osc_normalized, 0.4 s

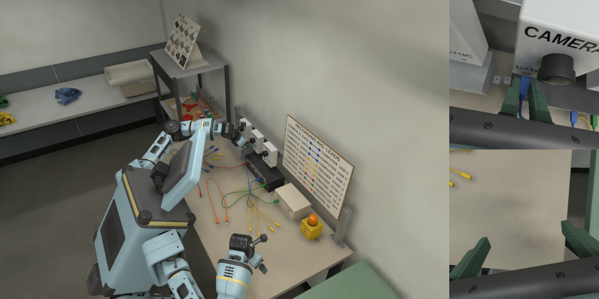R 384 -372 149, 33 9 -94, 26 -97 0, 110. L 739 292 169, 64 0 -77, 0 -100 0, 15. Base. Camera 11 -962 1310, 32 71 -63, 89 -44 -4

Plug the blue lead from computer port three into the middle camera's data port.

[0.000, 0.000, 0.000, 0.000, 0.000, 0.000, -1.00, 0.076, 0.000, -0.012, 0.005, -0.040, 0.000, 1.00, -0.002, 0.000, 0.001]
